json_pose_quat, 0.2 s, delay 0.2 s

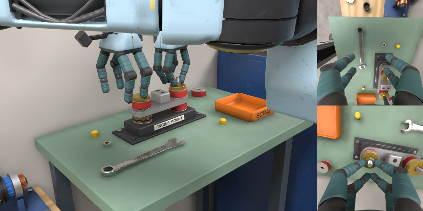R 512 -59 111, 0 0 -100, -19 98 0, 15, tips 19 -16 131, 19 15 131, -19 7 132, -19 -6 132. L 423 149 148, 1 0 -100, 100 1 1, 66, tips 19 41 131, 19 -41 131, -19 -41 131, -19 41 131. Base. Camera -119 495 346, 73 -59 -35, -64 -77 -4
{"right": {"position": [0.512, -0.059, 0.111], "rotation": [0.001, 0.094, -0.996, 0.001], "gripper": 0.015, "thumb": [0.019, -0.016, 0.131], "index": [0.019, 0.015, 0.131], "middle": [-0.019, 0.007, 0.132], "ring": [-0.019, -0.006, 0.132]}, "left": {"position": [0.423, 0.149, 0.148], "rotation": [0.003, 0.705, 0.709, 0.002], "gripper": 0.066, "thumb": [0.019, 0.041, 0.131], "index": [0.019, -0.041, 0.131], "middle": [-0.019, -0.041, 0.131], "ring": [-0.019, 0.041, 0.131]}, "base": [0.000, 0.000, 0.000]}

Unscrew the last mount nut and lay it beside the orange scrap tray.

{"right": {"position": [0.506, -0.049, 0.110], "rotation": [-0.001, 0.384, -0.924, -0.001], "gripper": 0.000, "thumb": [0.019, -0.011, 0.129], "index": [0.019, 0.008, 0.128], "middle": [-0.019, 0.000, 0.128], "ring": [-0.019, 0.002, 0.127]}, "left": {"ring": [-0.019, 0.040, 0.131]}}
